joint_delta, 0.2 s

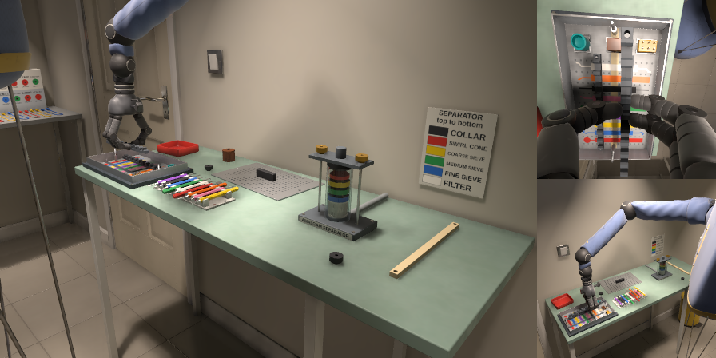R joints 86 19 -114 89 -64 -2 17, 758 -29 933, -3 2 -100, -79 61 4, 8, tips 0 -17 158, 15 13 160, -15 14 160. Torso joints 932. Base. Camera -481 -652 1267, 94 12 -32, 13 -99 0

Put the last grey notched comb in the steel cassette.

R478478498468514489489492t500508496i500494497m500492496 B500500500
